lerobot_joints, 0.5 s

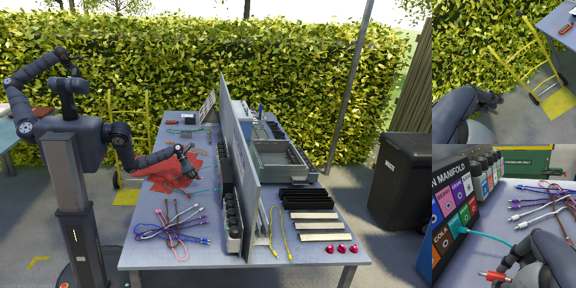R joints 26 -3 68 101 -74 -86 117, 203 -637 78, -4 -62 -79, -100 5 1, 1, tips 15 36 124, 17 58 126, 6 45 63, -10 43 55, -22 42 50. L joints 129 33 -83 85 91 -99 52, 529 143 589, 0 0 -100, -100 0 0, 96, tips 15 12 123, 21 -106 124, 4 -106 125, -13 -107 122, -28 -104 102. Torso joints 761. Base. Camera -1310 -635 1081, 89 -7 -45, -5 -100 4
{"right_j1.pos": 26.1, "right_j2.pos": -3.4, "right_j3.pos": 67.9, "right_j4.pos": 101.5, "right_j5.pos": -74.1, "right_j6.pos": -85.8, "right_j7.pos": 116.6, "right_grip.pos": 1, "right_thumb_x.pos": 15.3, "right_thumb_y.pos": 35.7, "right_thumb_z.pos": 124.1, "right_index_x.pos": 17.0, "right_index_y.pos": 58.2, "right_index_z.pos": 125.7, "right_middle_x.pos": 6.4, "right_middle_y.pos": 45.2, "right_middle_z.pos": 62.6, "right_ring_x.pos": -10.4, "right_ring_y.pos": 43.5, "right_ring_z.pos": 55.4, "right_little_x.pos": -22.0, "right_little_y.pos": 41.9, "right_little_z.pos": 50.3, "left_j1.pos": 129.2, "left_j2.pos": 33.1, "left_j3.pos": -82.8, "left_j4.pos": 85.2, "left_j5.pos": 91.2, "left_j6.pos": -98.6, "left_j7.pos": 52.4, "left_grip.pos": 100, "left_thumb_x.pos": 15.1, "left_thumb_y.pos": 12.0, "left_thumb_z.pos": 123.1, "left_index_x.pos": 21.1, "left_index_y.pos": -105.6, "left_index_z.pos": 124.2, "left_middle_x.pos": 4.0, "left_middle_y.pos": -106.2, "left_middle_z.pos": 125.3, "left_ring_x.pos": -12.5, "left_ring_y.pos": -106.9, "left_ring_z.pos": 121.5, "left_little_x.pos": -28.1, "left_little_y.pos": -104.4, "left_little_z.pos": 102.2, "t1.pos": 761.0, "forward.pos": 0.0, "left.pos": 0.0, "turn_left.pos": 0.0}

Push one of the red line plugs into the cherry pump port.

{"right_j1.pos": 33.5, "right_j2.pos": 8.9, "right_j3.pos": 62.4, "right_j4.pos": 78.4, "right_j5.pos": -74.8, "right_j6.pos": -86.2, "right_j7.pos": 124.5, "right_grip.pos": 0, "right_thumb_x.pos": 20.2, "right_thumb_y.pos": 68.7, "right_thumb_z.pos": 107.2, "right_index_x.pos": 22.1, "right_index_y.pos": 25.7, "right_index_z.pos": 108.3, "right_middle_x.pos": 6.3, "right_middle_y.pos": 45.3, "right_middle_z.pos": 62.5, "right_ring_x.pos": -10.6, "right_ring_y.pos": 43.8, "right_ring_z.pos": 55.2, "right_little_x.pos": -21.6, "right_little_y.pos": 41.9, "right_little_z.pos": 50.3, "left_j1.pos": 129.3, "left_j2.pos": 33.0, "left_j3.pos": -82.7, "left_j4.pos": 85.3, "left_j5.pos": 91.2, "left_j6.pos": -98.6, "left_j7.pos": 52.5, "left_grip.pos": 100, "left_thumb_x.pos": 15.1, "left_thumb_y.pos": 12.0, "left_thumb_z.pos": 123.1, "left_index_x.pos": 21.1, "left_index_y.pos": -105.6, "left_index_z.pos": 124.2, "left_middle_x.pos": 4.0, "left_middle_y.pos": -106.2, "left_middle_z.pos": 125.3, "left_ring_x.pos": -12.5, "left_ring_y.pos": -106.9, "left_ring_z.pos": 121.5, "left_little_x.pos": -28.1, "left_little_y.pos": -104.4, "left_little_z.pos": 102.2, "t1.pos": 761.0, "forward.pos": 0.1, "left.pos": 0.0, "turn_left.pos": 0.0}
